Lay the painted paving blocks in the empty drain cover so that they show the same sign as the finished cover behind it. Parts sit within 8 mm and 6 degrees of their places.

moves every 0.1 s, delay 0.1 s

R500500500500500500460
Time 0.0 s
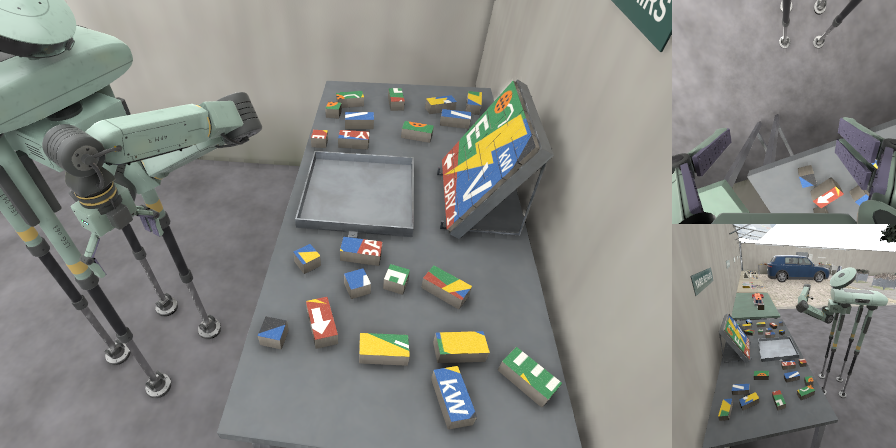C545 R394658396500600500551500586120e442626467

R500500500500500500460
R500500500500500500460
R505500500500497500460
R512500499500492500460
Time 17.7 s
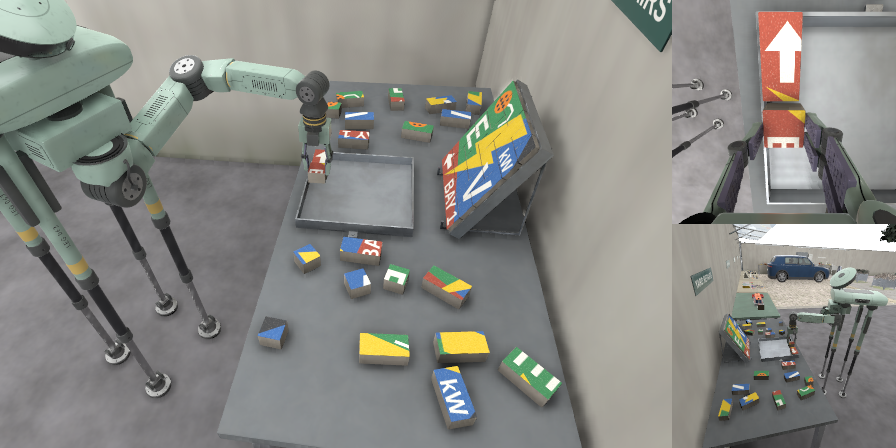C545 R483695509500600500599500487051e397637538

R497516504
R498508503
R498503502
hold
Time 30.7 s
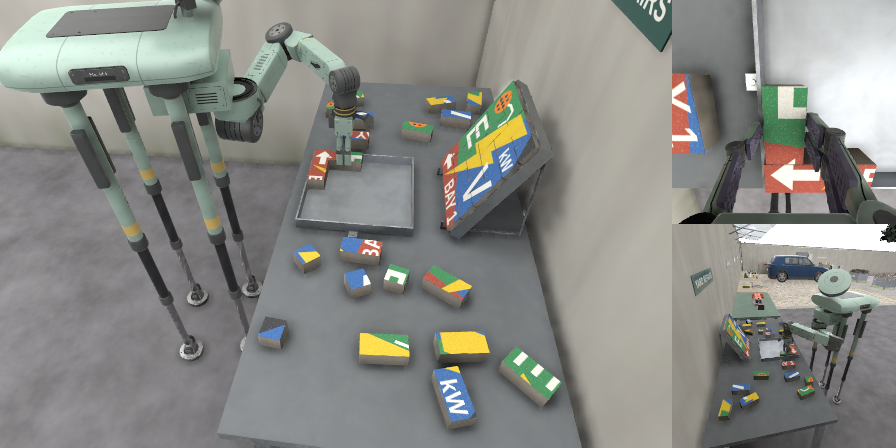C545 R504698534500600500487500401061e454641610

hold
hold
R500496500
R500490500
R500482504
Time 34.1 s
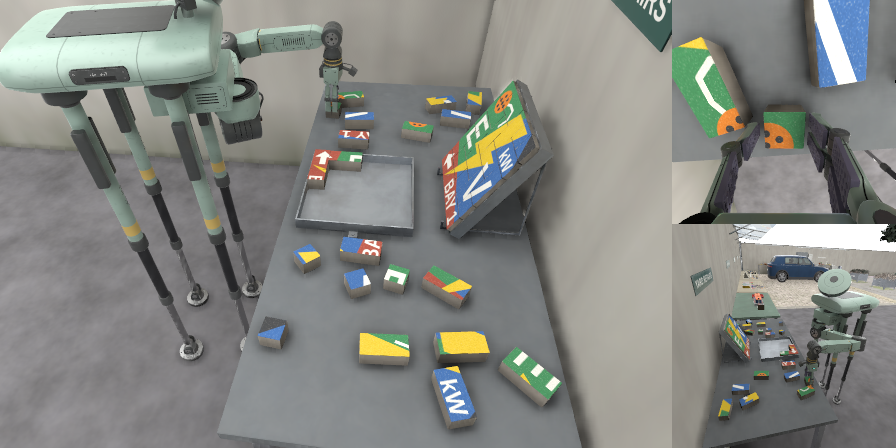C545 R495700615500600500479500402061e405649612

R500500500
hold
R500500500500500500482
hold
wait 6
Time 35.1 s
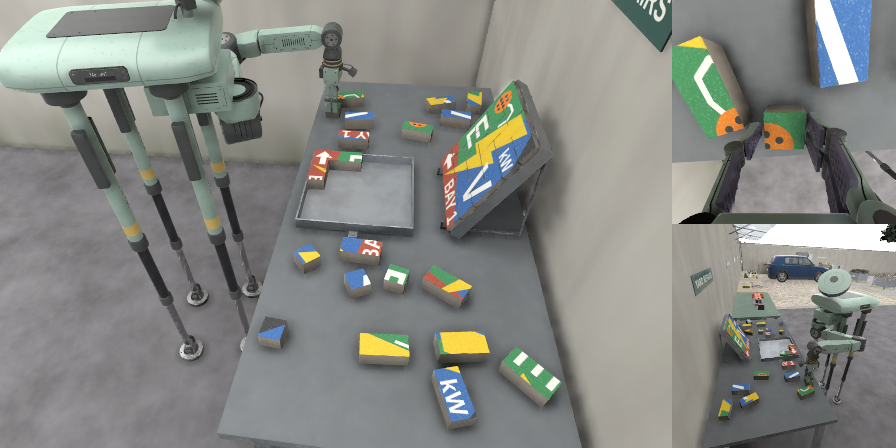C545 R495700615500600500479500402051e405649612

hold
hold
hold
R500495500500500500490
R500488500
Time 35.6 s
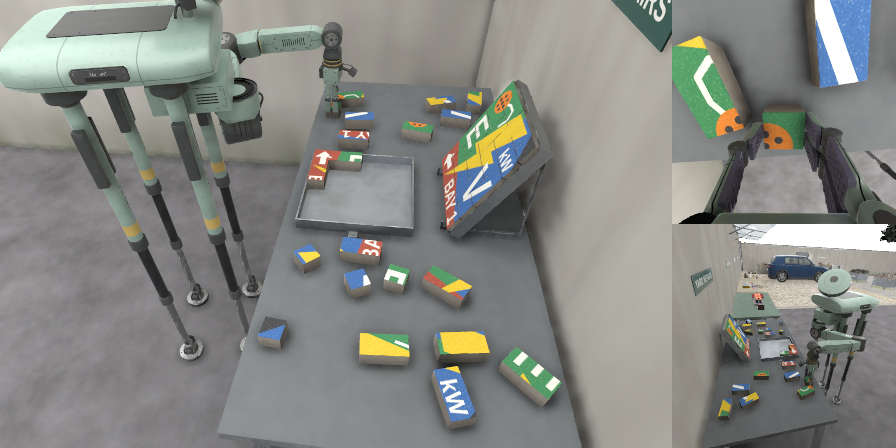C545 R495700615500600500479500402051e405648612

R500478500
R501471499500499500500
R504469493500496500500
R510473485500492500500
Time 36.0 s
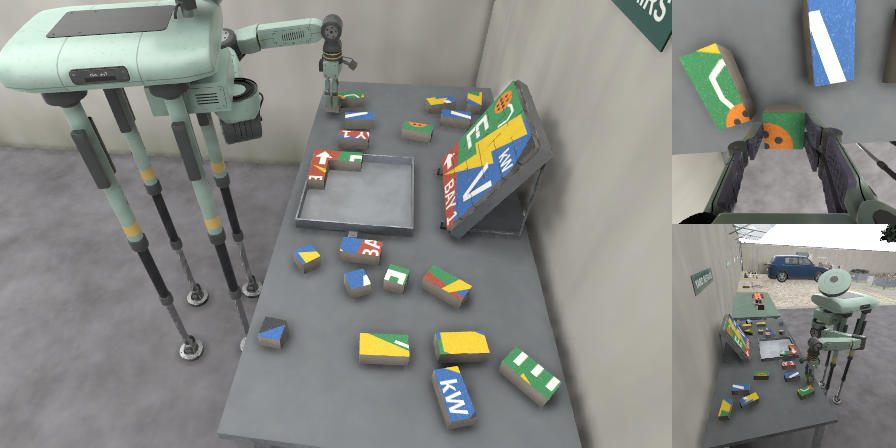C545 R495690615500600500480500402051e406643612

R519483471500484500500
R528492457500477500500
R534497447500472500500
R537499443500470500500
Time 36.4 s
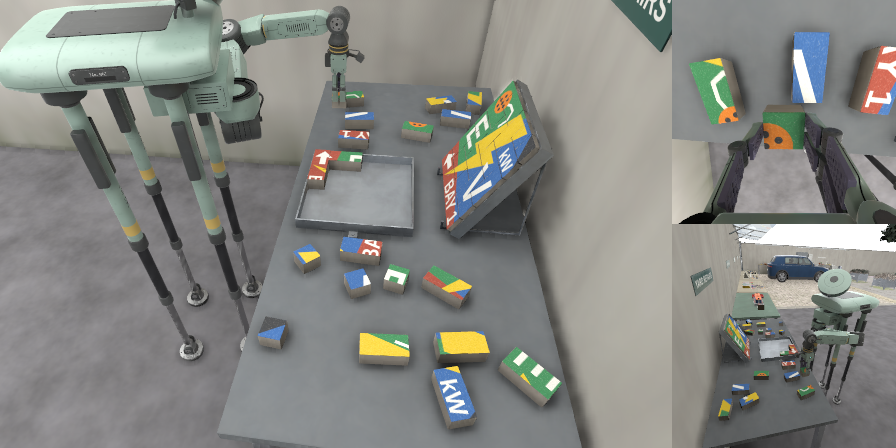C545 R504684601500600500506500400051e417634611

R537499443500469499500e547490500
R538500442500468499500e551495499
R538500442499468499500e555500497
R537499443499469500500e557501493
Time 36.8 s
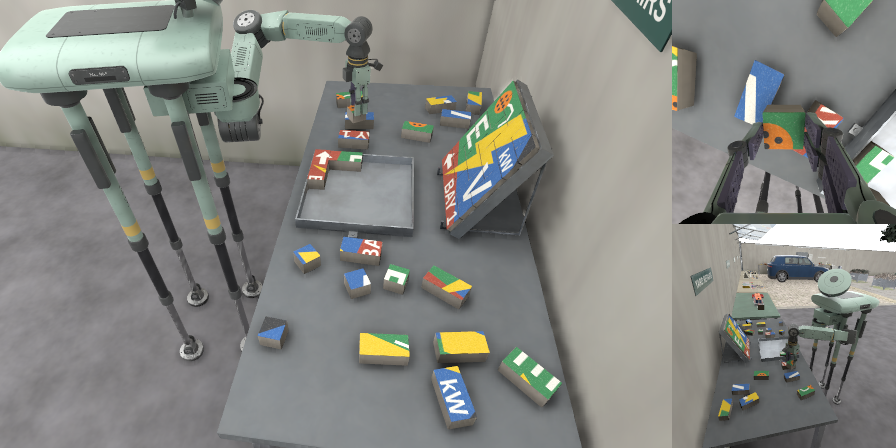C545 R519684576500600501549501413051e438631610

R537499443500469499500e560505490
R537499441500468499500e559498483
R537500443500468499500e558501479
R536500445500469499500e556501475
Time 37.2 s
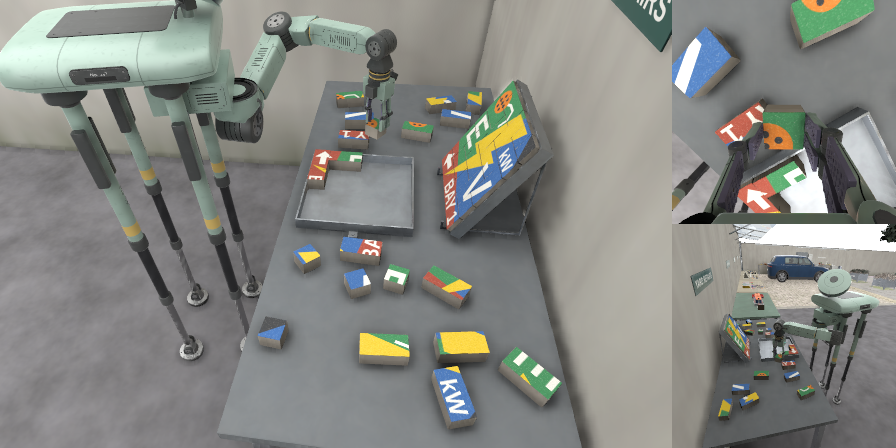C545 R534684552500600500582501443051e463631602

R533501451499472499500e548500474
R529501456499475499500e543506475
R521501467500481499500e533509480
R515502477500487500500
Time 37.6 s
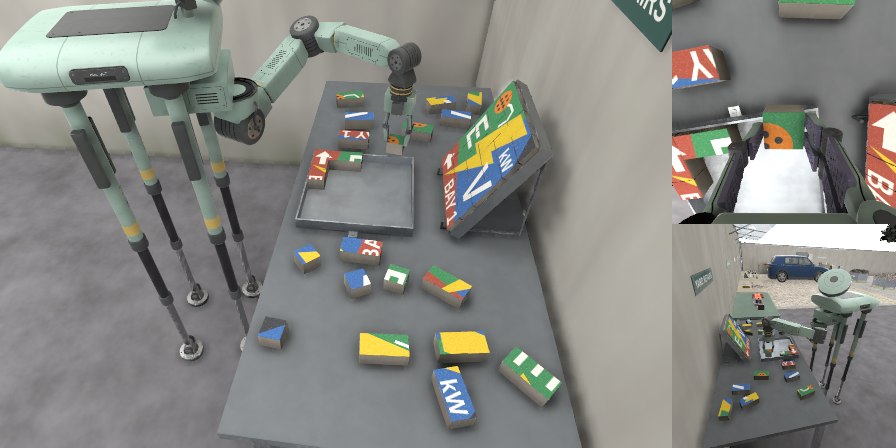C545 R546685531500600500597500477051e482633592

R509501487500493500500
R504500494499497500500
R501500499500499499500
hold
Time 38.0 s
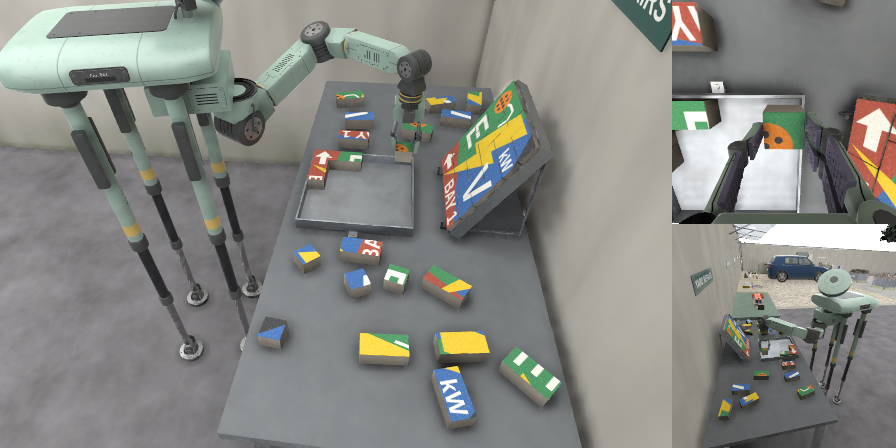C545 R549685527500600500599500487051e485633589

R500499500500500500500
R500499500
R500500500
R500503501
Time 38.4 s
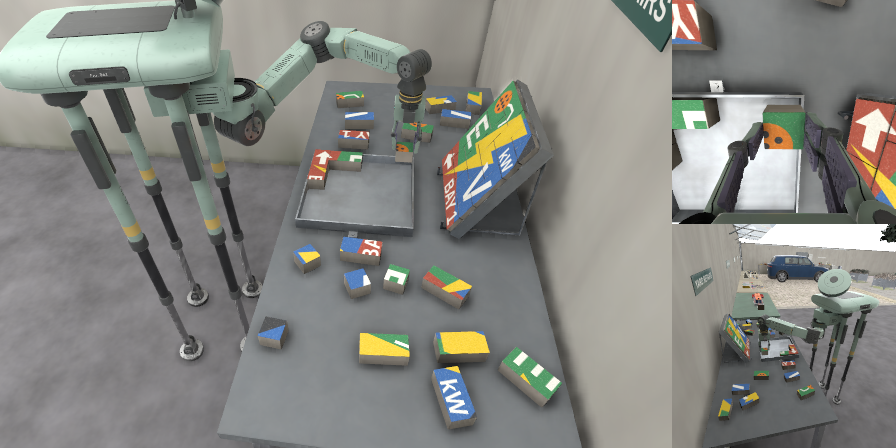C545 R550686527500600500599500487051e485633589

R500507501
R499514501
R500519501
R501523502
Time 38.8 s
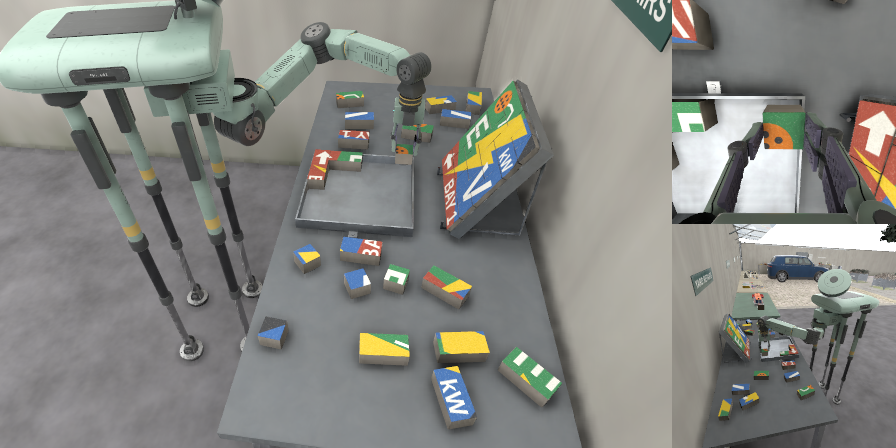C545 R549690527500600500599500487051e485635590

R503521502
R503515502
R503508502
hold
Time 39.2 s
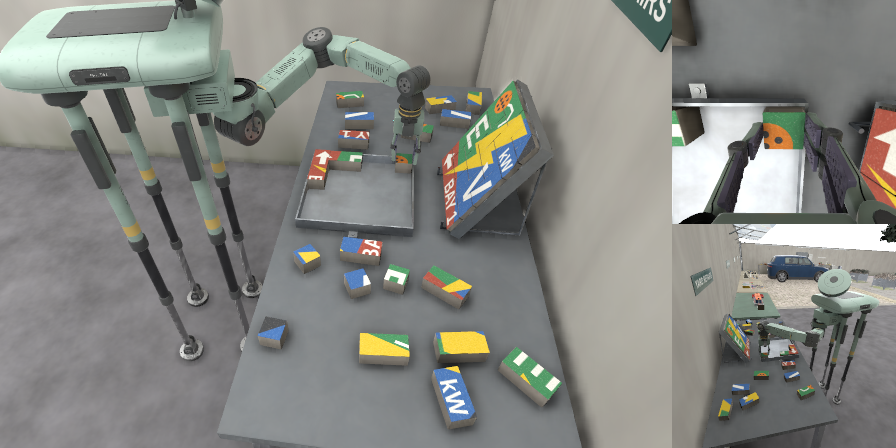C545 R551698528500600500599500487051e486639591

R501500501
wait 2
R501500500500500499510
hold
R500500500500500500500
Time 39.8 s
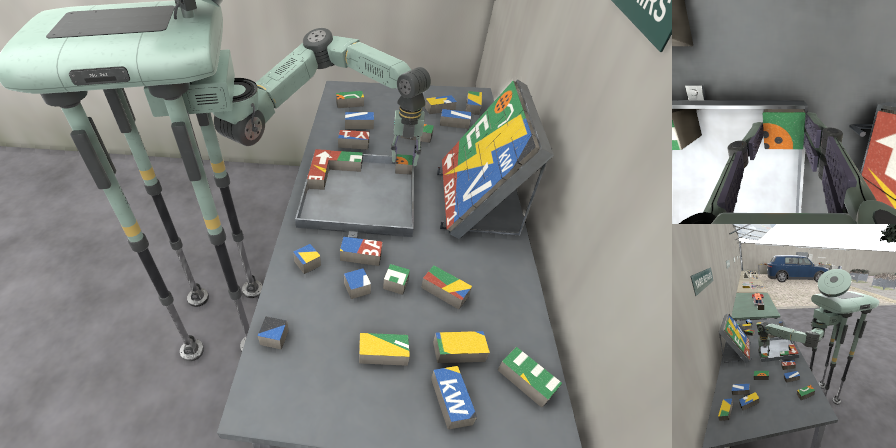C545 R551698528500600500599500487056e486639591

hold
hold
hold
R500497500
R500490501
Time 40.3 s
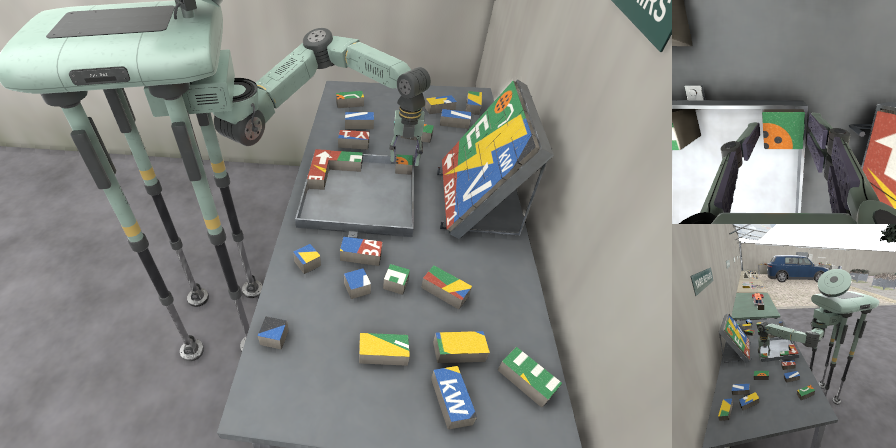C545 R551698528500600500599500487061e486638591

R499482504500501500500
R496476511500504500500
R491478524500508500500
R484486539500514500500
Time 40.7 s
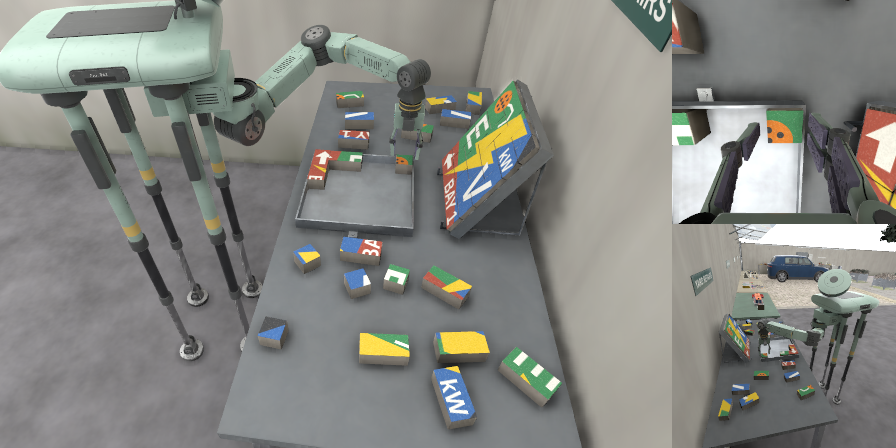C545 R550690531500600500599500483061e481635593

R479494551500518500500
R476499557500521500500e458513530
R475500561500522501500e457516528
R475501562500522501500e456515524
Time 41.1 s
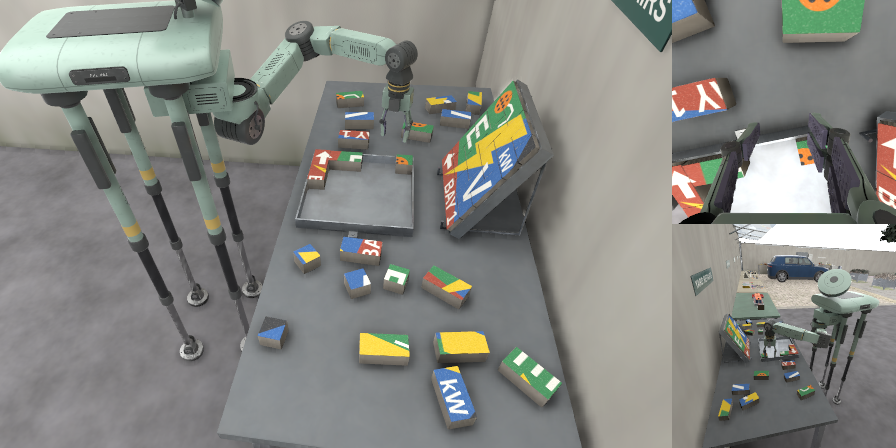C545 R541688553501600500591499458061e465640605

R476500561501522500500e458513519
R475500561501522500500e455506515
R475500561501522501500e456497510
R475500561501522501500e460498507
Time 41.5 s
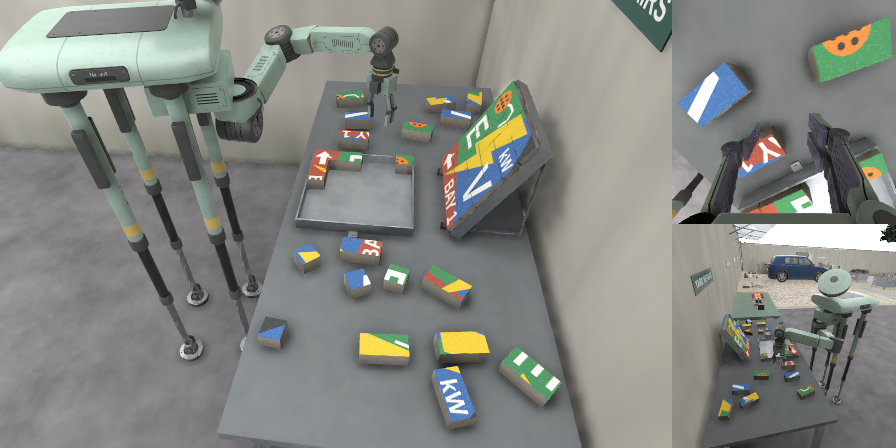C545 R530688582500600500570500429061e446642612

R476500560500522501500
R475500562500522500500e465499503
R475500560500522500500e468496501
R475500560501522500500e472498500
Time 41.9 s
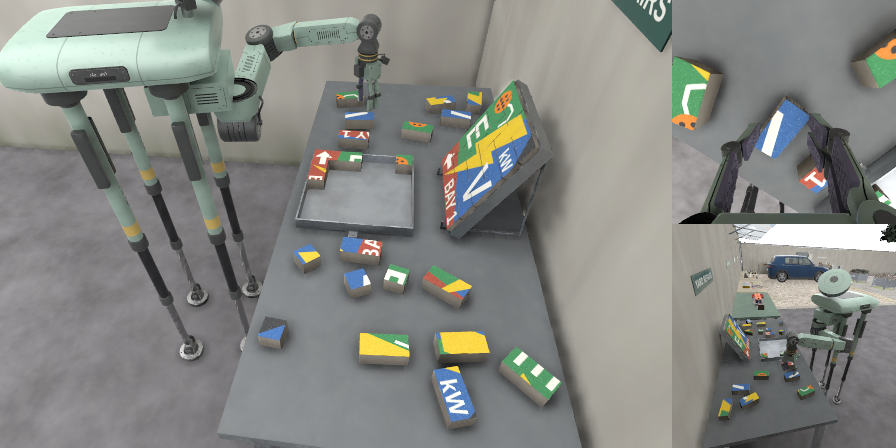C545 R522688604500600499548499412061e431642614

R477502556501521500500e480506501
R481502550501519500500e486507501
R484502541501515500500e490506501
R488503531501511500500e494505501
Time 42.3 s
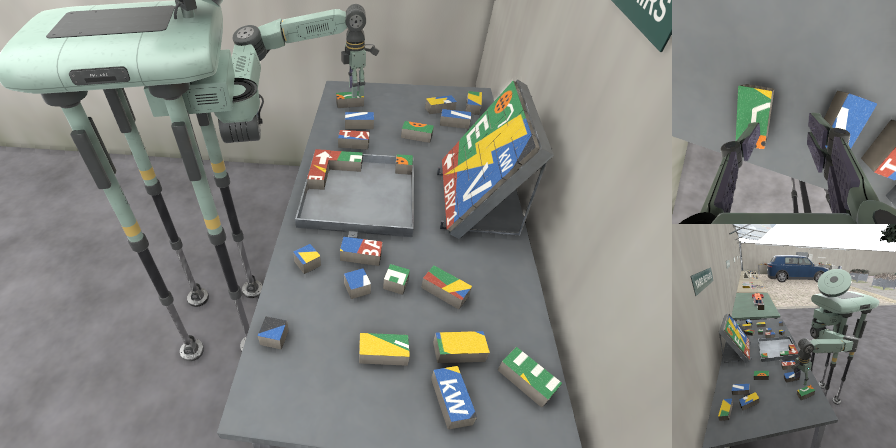C545 R513689627500600499521499402061e424645615

R492503519501507501500
R496502510501504501500
R499501503500502500500
R500500501
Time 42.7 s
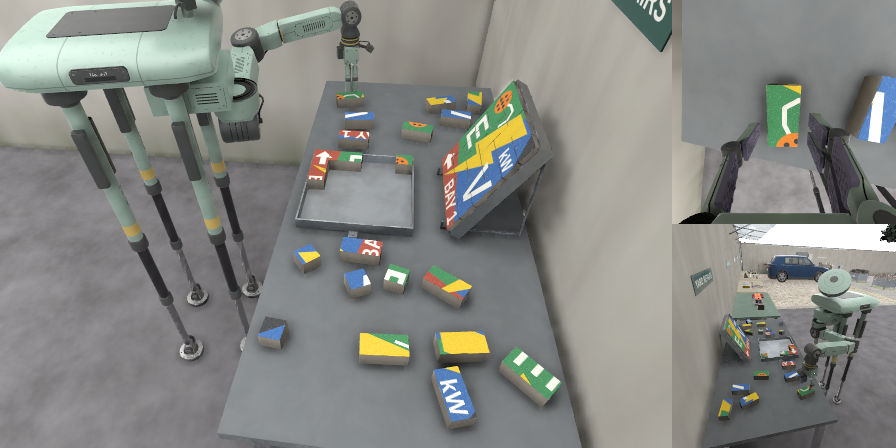C545 R510690634500600500512500401061e423646615

hold
hold
hold
hold
R501505499
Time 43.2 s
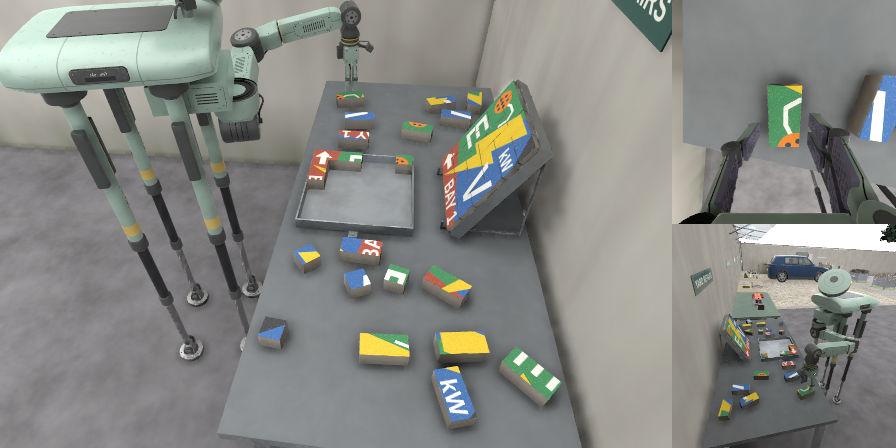C545 R510689634500600500512500401061e423646615

R501510499
R501518499
R501522500
R501520500
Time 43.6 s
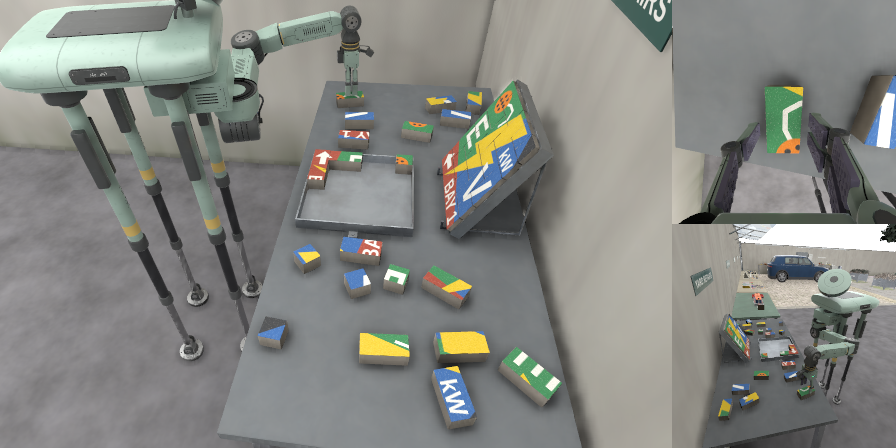C545 R511696634500600500512500401061e423649615

R500514500
hold
R500502500
R500500500
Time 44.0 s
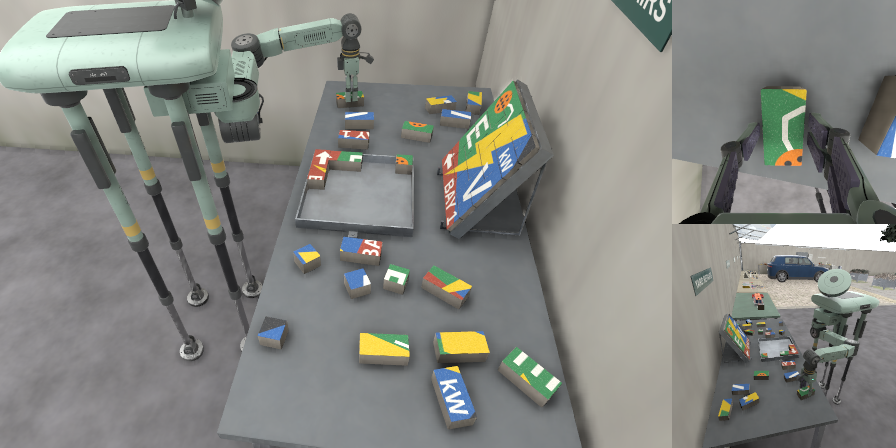C545 R511700634500600500512500401061e423651616

hold
R500500500500500500482
hold
hold
hold
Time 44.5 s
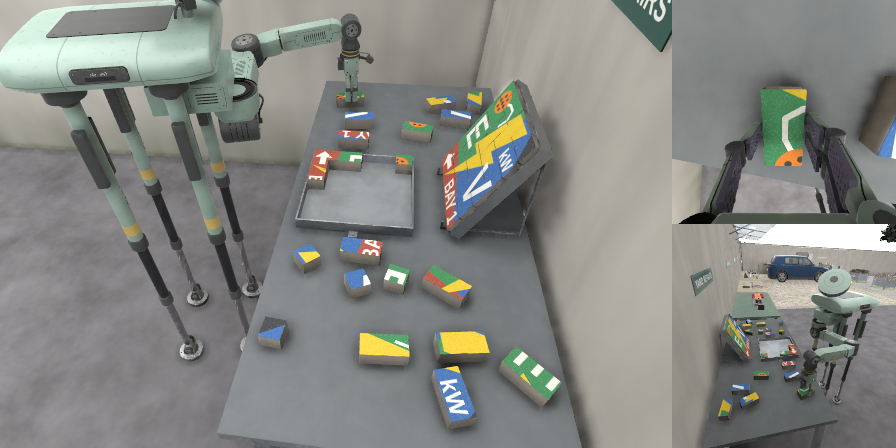C545 R511700634500600500512500401051e423651616

hold
hold
R500499500
R500494500
R500488500
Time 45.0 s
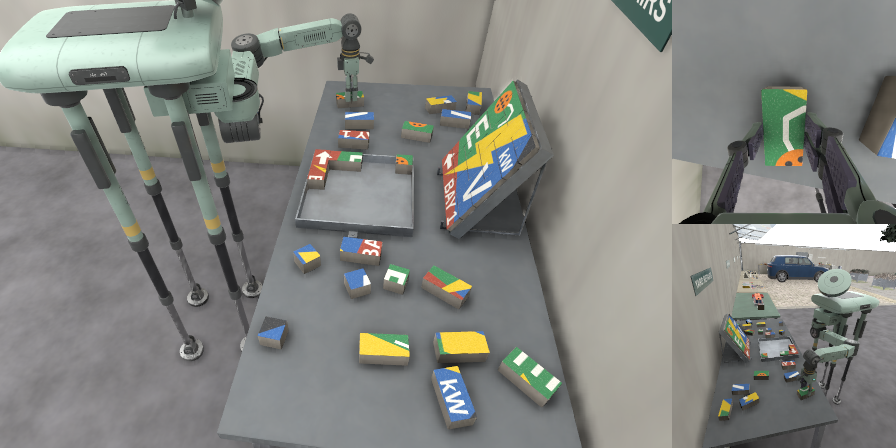C545 R511700634500600500512500401051e423651616

R500477500
R500470499501501500500
R502468492501503500500e503475495
R506471482500507500500e503474494
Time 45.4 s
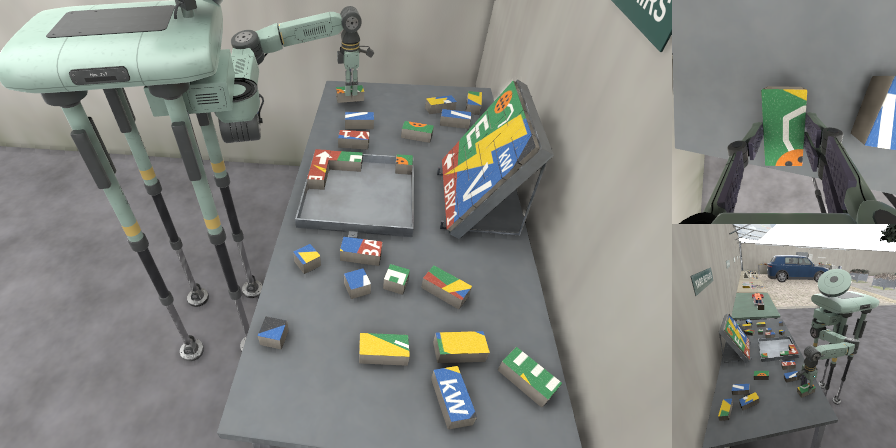C545 R511689633500600500510500401051e424644614

R511481466500514500500e505483496
R515490451500521500500e509492498
R518497441500525500500e514495499
R520498437499526500500e519498500
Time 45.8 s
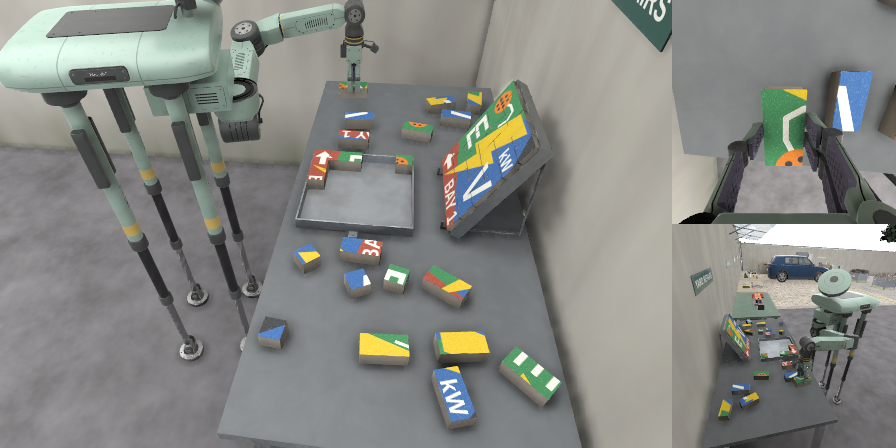C545 R515684618500600501488501401051e427639613

R520498436499526500500
R520499434500527500500
R520499435500527500500
R520499435500527500500
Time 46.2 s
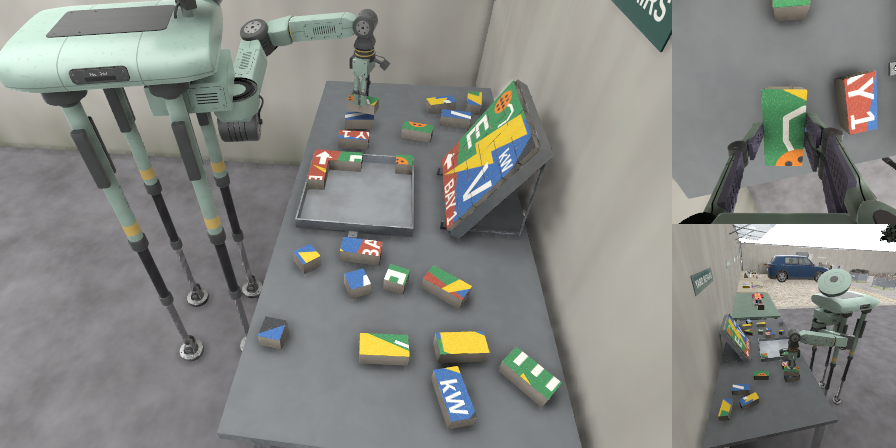C545 R523684591500600501452501412051e438639613

R520498435499527500500
R521498433499528500500
R521498434499528500500
R520499436500527500500
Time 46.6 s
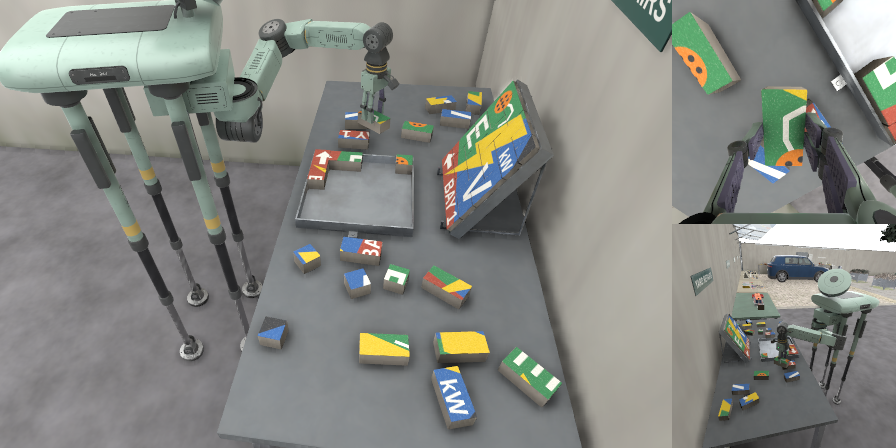C545 R531684563500600500422500438051e457638608

R520499435500526500500
R520499436500526500500
R520499437499526500500
R519499438499526499500
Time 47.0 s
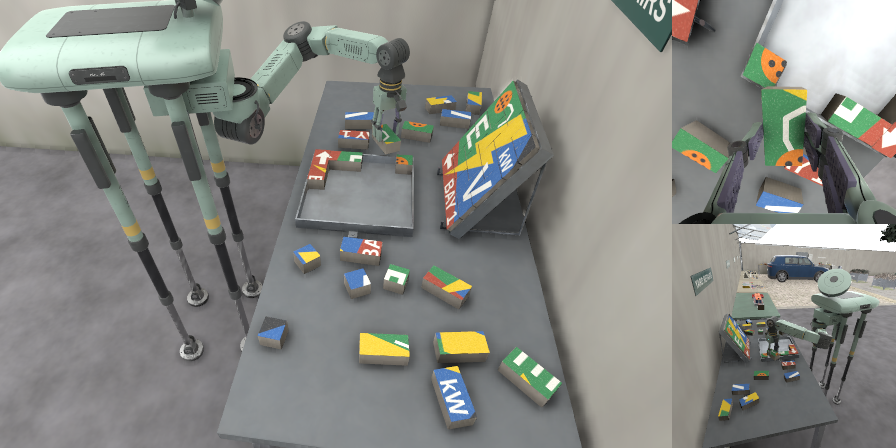C545 R540684533499600501403499477051e478637597

R517500443499524499500
R515500450500521499500
R512501462500516500500
R508501474500510500500
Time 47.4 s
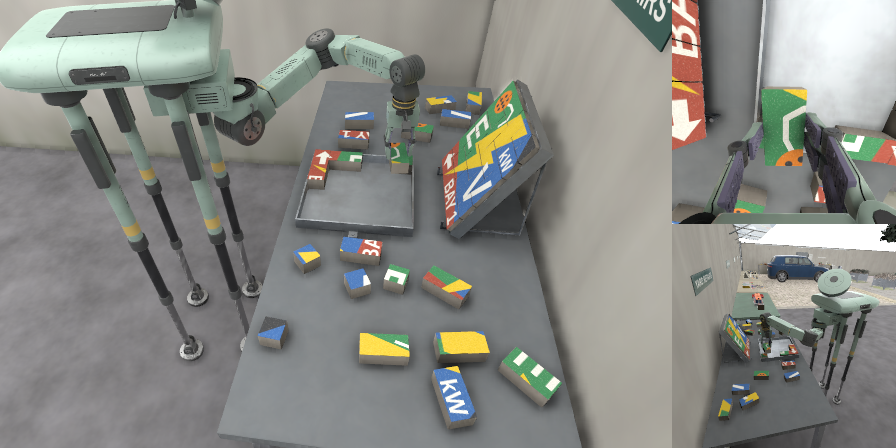C545 R545685513500600501400500505051e493638583

R505500486499506500500
R502499494
R501499499
hold
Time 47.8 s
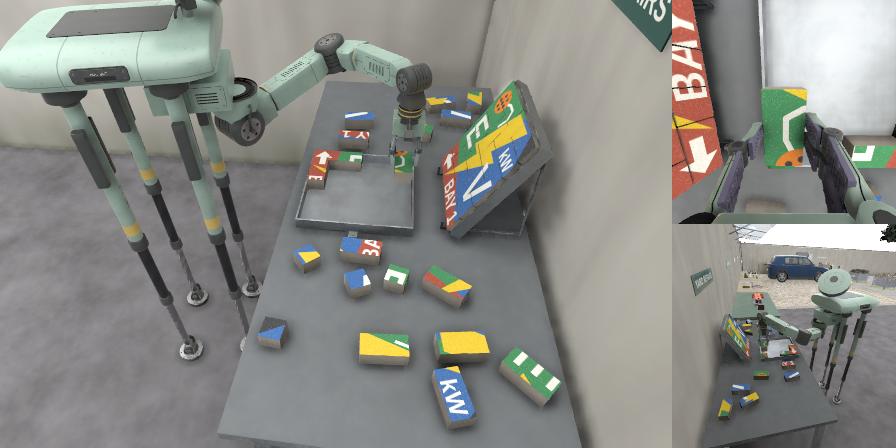C545 R547686507500600500401500513051e495639581

hold
R500502500
R500507500
R500514500
R500518500
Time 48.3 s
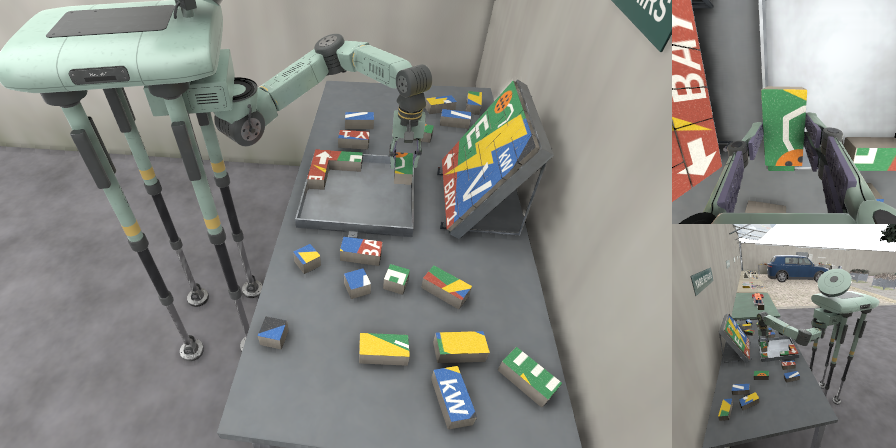C545 R547688507500600500401500513051e496640581

R500522501
R502521502
R503515504
R503507504
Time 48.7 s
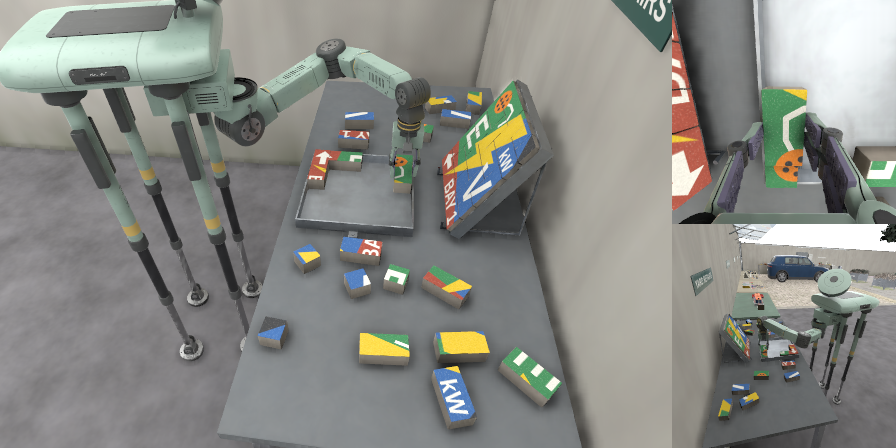C545 R547697508500600500401500513051e496644582

hold
hold
hold
R500500500500500500510
hold
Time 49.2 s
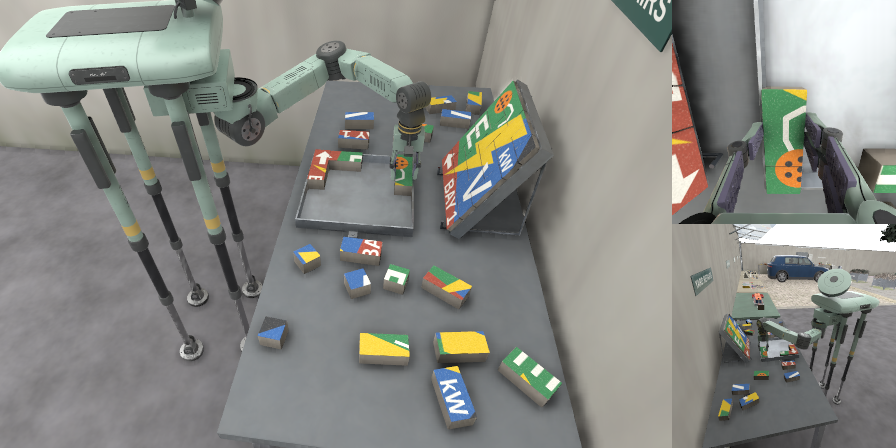C545 R548698509500600500401500513052e496645582

hold
hold
R500497500
R500490500
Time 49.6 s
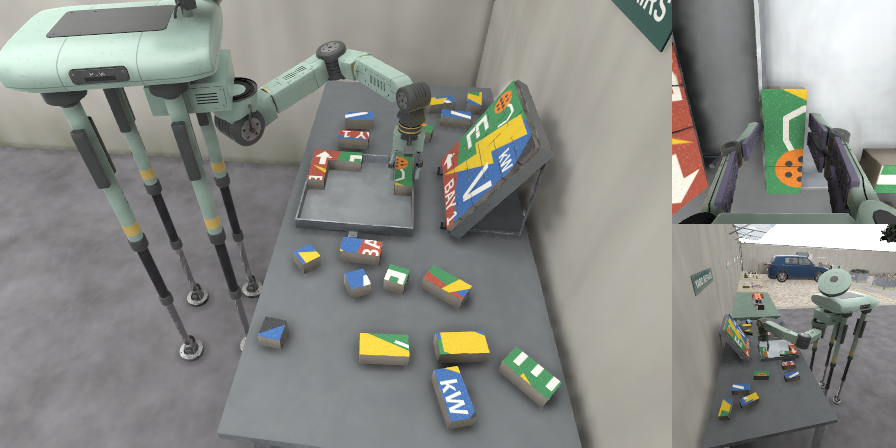C545 R548698509500600500401500513061e496645582

R498482503500503500500
R494475509500507500500
R487478520500515500500
R478485532500525500500
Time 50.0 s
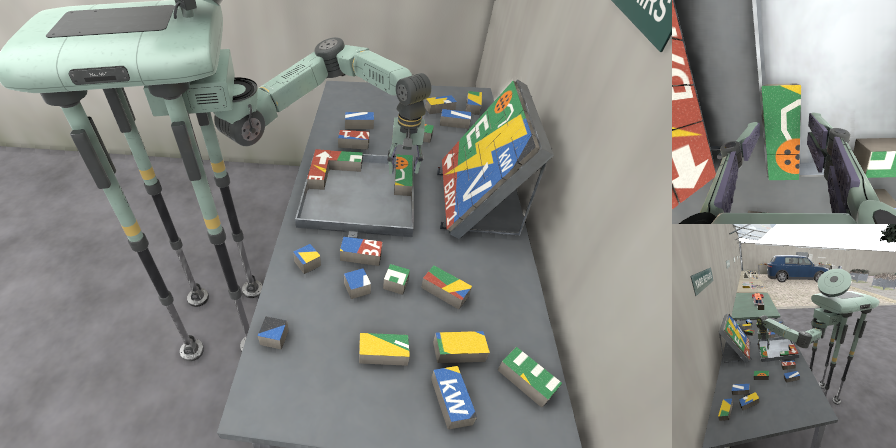C545 R545689513500600500403500524061e493641585

R472495542500533500500
R468499548500538500500e455501537
R467500550501539500500e450497534
R466500551501539501500e446495531
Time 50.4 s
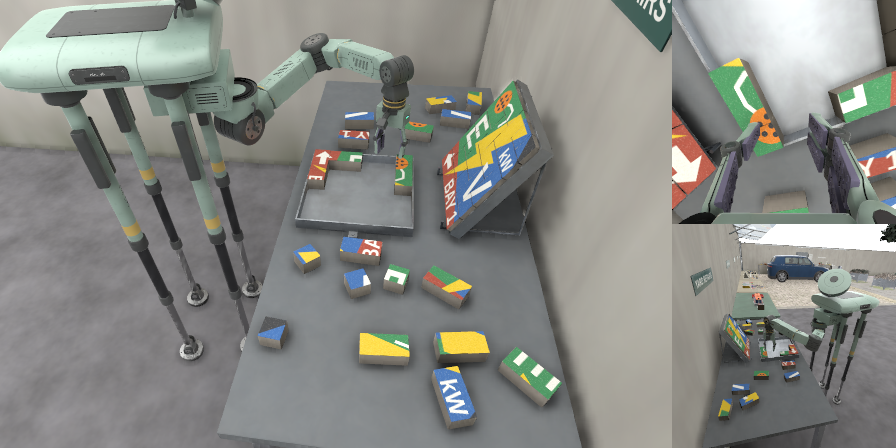C545 R535688529501600500423501563061e475642600

R466501551500539501500e445501527
R466501551500540501500e442501524
R469501546501537501500e447504519
R472502542501534501500e450498513
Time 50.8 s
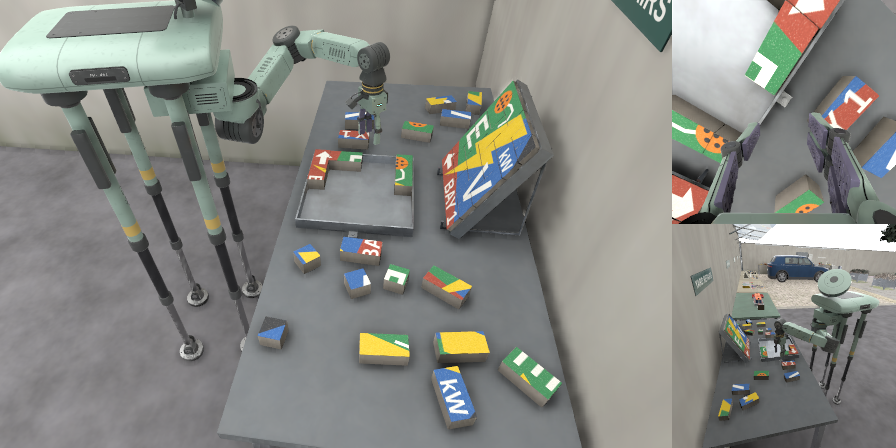C545 R521688551501600500469501595061e452643611

R478503534500527501500e460500508
R483503526500521501500
R489503516500513501500
R495502508501507500500
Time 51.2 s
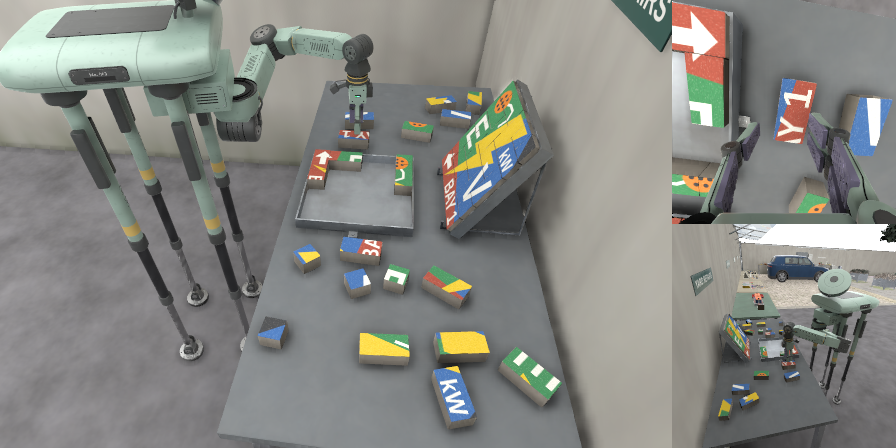C545 R513689564500600499504501600061e439645614

R498501504
hold
hold
hold
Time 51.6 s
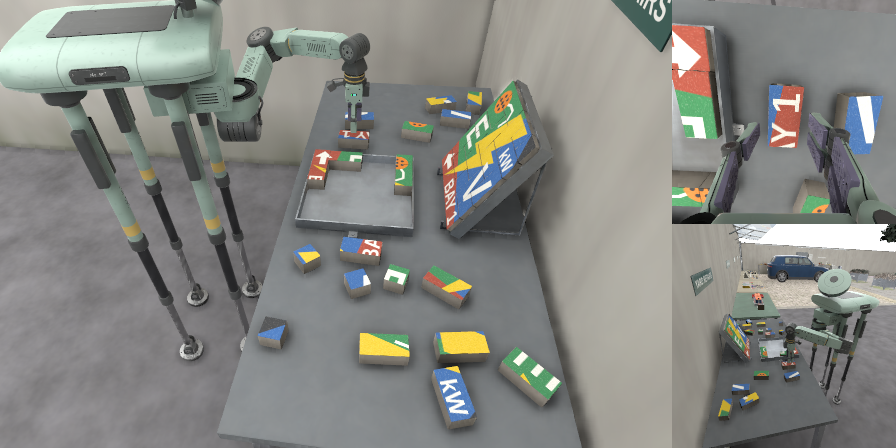C545 R512689565500600500508500600061e438646614

hold
R500505500500503500500
R500510500500505500500
R500517499500504500500
R500521500500502500500
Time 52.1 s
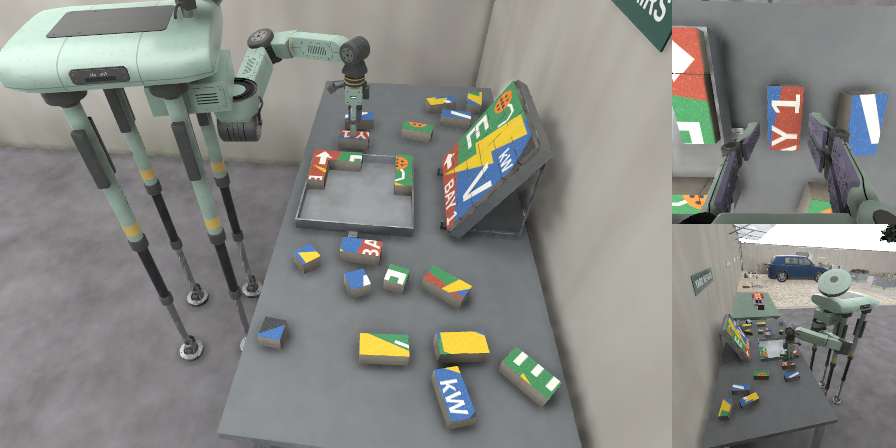C545 R512693565500600500512500599061e438648615

R500521500
R501514500
R500506500
R500502500
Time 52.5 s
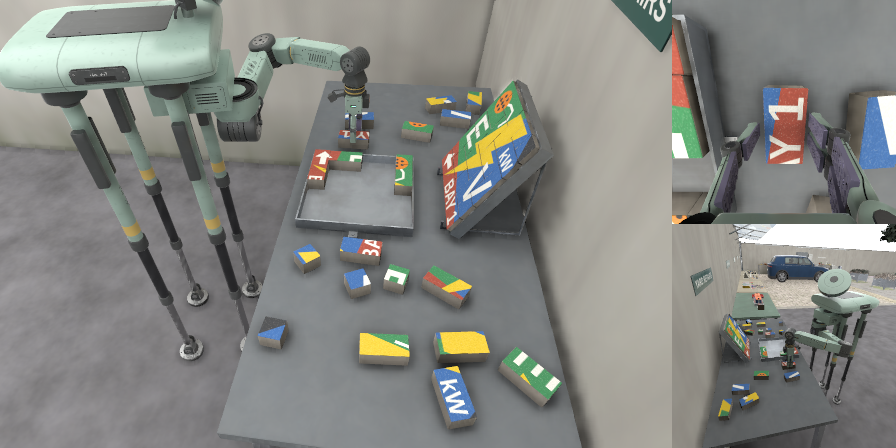C545 R512700565500600500513500599061e438651615

hold
hold
R500500500500501500482
hold
hold
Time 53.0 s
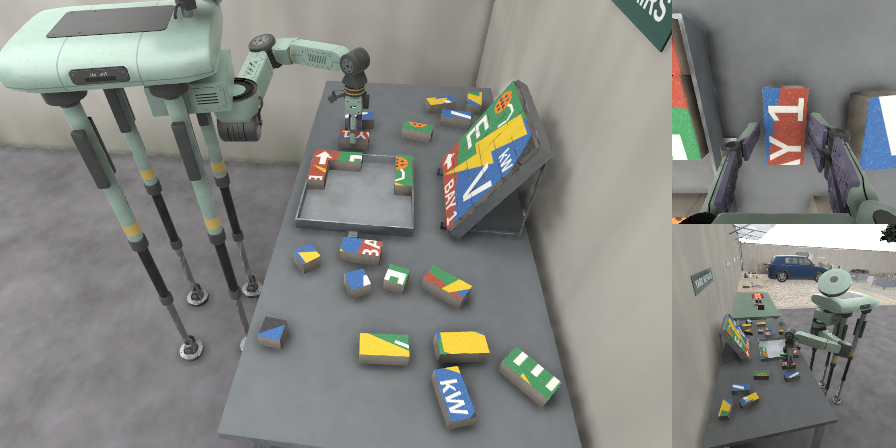C545 R512700565500600500514500599054e438652615

hold
hold
hold
R500499500
